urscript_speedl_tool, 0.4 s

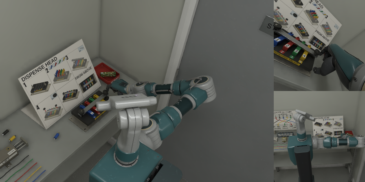R 17 1248 1131, -28 94 21, -74 -34 58, 33, tips 15 15 125, 14 83 126, 7 43 74, -10 40 66, -22 39 59. Base. Camera 1331, 9 73 68, 99 -12 0

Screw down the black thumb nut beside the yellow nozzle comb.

speedl(in_tool([0.073, -0.003, -0.005, 0.00, 0.00, 0.00]), a=5)
rq_move(178)
set_thumb([0.000, 0.000, 0.000])
set_index([0.001, -0.006, -0.003])
set_middle([0.000, 0.000, 0.000])
set_ring([0.000, 0.000, 0.000])
set_little([0.000, 0.000, 0.000])
set_base([-0.001, 0.000, -0.002])
